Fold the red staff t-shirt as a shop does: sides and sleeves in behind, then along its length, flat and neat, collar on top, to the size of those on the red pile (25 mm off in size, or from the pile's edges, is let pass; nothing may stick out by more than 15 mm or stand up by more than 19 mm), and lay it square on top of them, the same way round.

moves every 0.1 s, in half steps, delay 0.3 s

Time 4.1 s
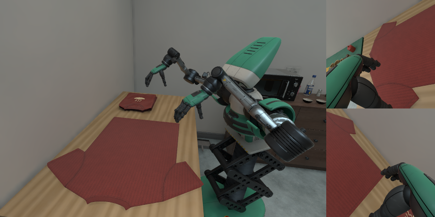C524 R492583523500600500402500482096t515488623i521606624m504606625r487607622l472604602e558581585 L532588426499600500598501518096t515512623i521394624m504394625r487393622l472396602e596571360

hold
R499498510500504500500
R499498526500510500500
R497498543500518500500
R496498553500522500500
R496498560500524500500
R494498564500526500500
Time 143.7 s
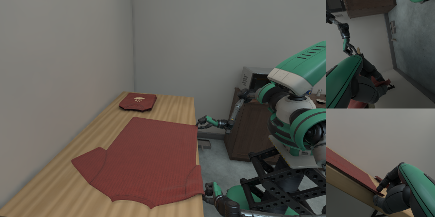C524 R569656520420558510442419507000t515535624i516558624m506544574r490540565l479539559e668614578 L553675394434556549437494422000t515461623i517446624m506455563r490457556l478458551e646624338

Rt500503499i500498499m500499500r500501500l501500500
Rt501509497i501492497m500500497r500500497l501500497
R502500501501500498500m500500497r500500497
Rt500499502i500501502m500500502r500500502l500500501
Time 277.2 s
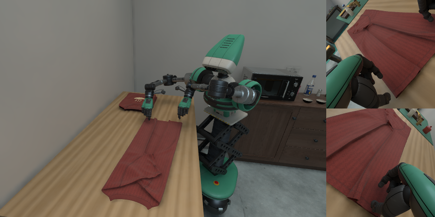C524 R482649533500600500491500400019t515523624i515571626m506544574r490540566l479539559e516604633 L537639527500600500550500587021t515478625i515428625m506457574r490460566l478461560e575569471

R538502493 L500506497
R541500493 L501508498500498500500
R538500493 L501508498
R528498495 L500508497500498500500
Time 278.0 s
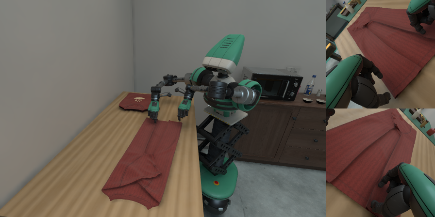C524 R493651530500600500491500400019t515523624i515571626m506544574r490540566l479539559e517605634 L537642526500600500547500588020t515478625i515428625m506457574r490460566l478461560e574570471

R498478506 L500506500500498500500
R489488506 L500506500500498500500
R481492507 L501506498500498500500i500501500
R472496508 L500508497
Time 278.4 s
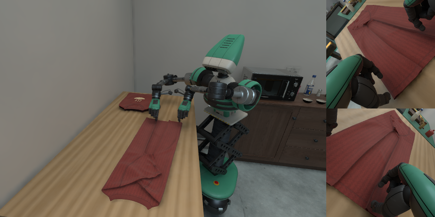C524 R494647530500600500491500400019t515523624i515571626m506544574r490540566l479539559e517604635 L537644525500600500546500589020t515478625i515428625m506457574r490460566l478461560e574571471

R467496508 L500506497500498500500
R467498508 L500506497
R467498508 L501506498500498500500
R469498508 L501506498
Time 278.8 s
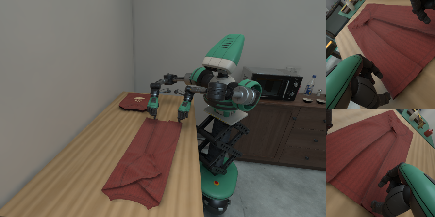C524 R491645532500600500491500400019t515523624i515571626m506544574r490540566l479539559e517603635 L537646525500600500545500589020t515478625i515429625m506457574r490460566l478461560e574572471

R472498508 L501506498500498500500
R476502506 L500506497
R480506504 L500506497500498500500
R482508503 L498504499
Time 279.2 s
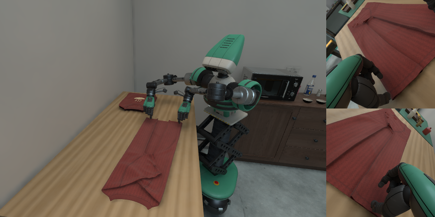C524 R484645534501600500491500400019t515523624i515571626m506544574r490540566l479539559e516603634 L537647524500600500544500590020t515478625i515429625m506457574r490460566l478461560e574573471

R483510504 L500504500
R483510504 L500504500
R486512504 L501504498500498500500t500499500i500501500
R487512502
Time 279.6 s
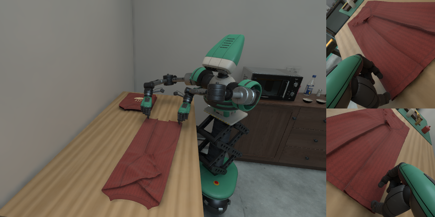C524 R479646535500600500491500400019t515523624i515571626m506544574r490540566l479539559e516604633 L537648524500600500543500590020t515478625i515429625m506457574r490460566l478461560e574574471

R489510504 L501502498
R493506502 L500502500
Re499494502
hold
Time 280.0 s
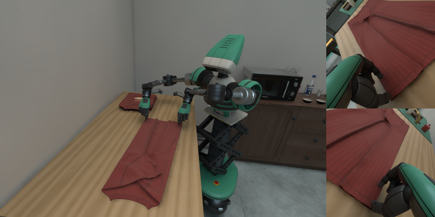C524 R476649535500600500491500400019t515523624i515571626m506544574r490540566l479539559e516605632 L537649524500600500542500591019t515477625i515429625m506457574r490460566l478461560e573574471

hold
R500502500 L500502500
R501506498499498502500 L498506499
R501508498 L498508499
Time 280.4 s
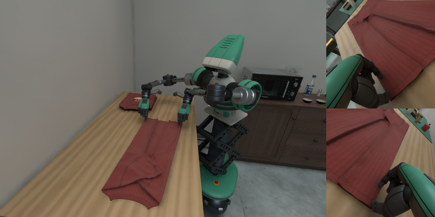C524 R475649535500600500491500400019t515523624i515571626m506544574r490540566l479539559e516604632 L537650524500600500542500591019t515477625i515430625m506457574r490460566l478461560e573574471

R501508498 L498508499502500501500
R501508498 L500508500
R503508500 L501508498
L500506500
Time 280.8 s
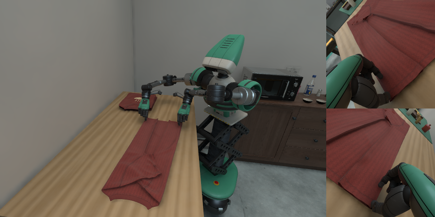C524 R475651535500600500492500400019t515523624i515571626m506544574r490540566l479539559e516605632 L536651524500600500542500591019t515477625i515430625m506457574r490460566l478461560e573575471

hold
R500500500 L500500500
hold
hold
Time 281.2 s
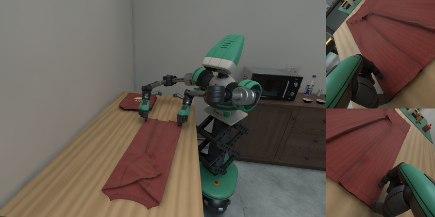C524 R476652535500600500492500400019t515523624i515571626m506544574r490540566l479539559e516605632 L536652524500600500542500591019t515477625i515430625m506457574r490460566l478461560e573576471

hold
R500502500 L500502500
R500504500
R500506500 L500504500
R500506500t499500500 L500504500
R500506500
R500506500
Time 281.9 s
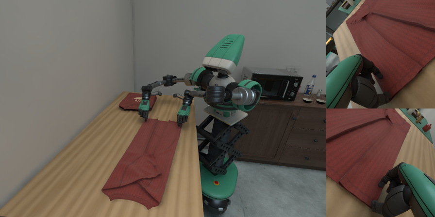C524 R475652535500600500492500400019t515523624i515571626m506544574r490540566l479539559e516605632 L536653523500600500542500591019t515477625i515430625m506457574r490460566l478461560e573576471

Lt500500499i499500500
R500504500i499500500 L500504500
R500506500
hold
